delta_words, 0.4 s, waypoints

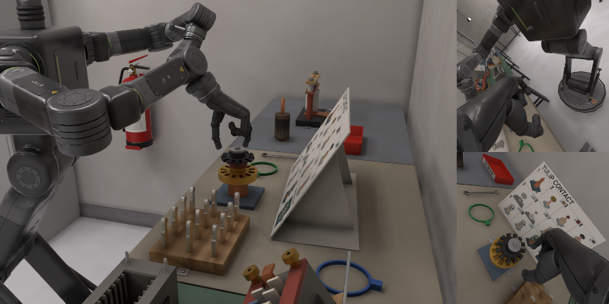R 6 356 1000, 0 100 -1, 98 0 19, 34, tips 15 12 125, 15 79 126, 6 43 74, -10 40 66, -22 39 59. L -154 278 1316, 0 100 -1, 55 0 83, 30, tips 16 -16 107, 16 -78 108, 6 -43 74, -10 -40 66, -21 -39 59. Base. Camera 1430, 0 36 93, 100 1 0

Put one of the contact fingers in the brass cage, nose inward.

R left 11 down 11 near 31 ccw 19 close 18t500512500i501487500m500500499r500500500l500500500 L near 1 tipaway 0 open 1t500500500i500500500m500500499r500500500l500500500 B500500500
